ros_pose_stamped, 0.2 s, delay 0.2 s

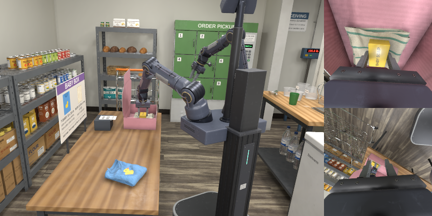R 463 -66 331, 32 25 -91, -94 -3 -34, 40. L 621 272 33, 18 -10 -98, 46 89 -1, 52. Base. Camera -1068 996 666, 84 -45 -30, -46 -89 4
right_pose: {position: {x: 0.4630, y: -0.0662, z: 0.3308}, orientation: {x: -0.718, y: 0.664, z: -0.032, w: 0.206}}
right_gripper: {position: 0.0397}
left_pose: {position: {x: 0.6214, y: 0.2719, z: 0.0328}, orientation: {x: 0.237, y: 0.966, z: -0.028, w: 0.102}}
left_gripper: {position: 0.0517}
base: {forward: 0.0000, left: 0.0000, turn_left: 0.000}

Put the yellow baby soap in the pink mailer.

left_pose: {position: {x: 0.6215, y: 0.2719, z: 0.0337}, orientation: {x: 0.237, y: 0.966, z: -0.025, w: 0.104}}
left_gripper: {position: 0.0417}
base: {forward: 0.0000, left: 0.0003, turn_left: 0.000}
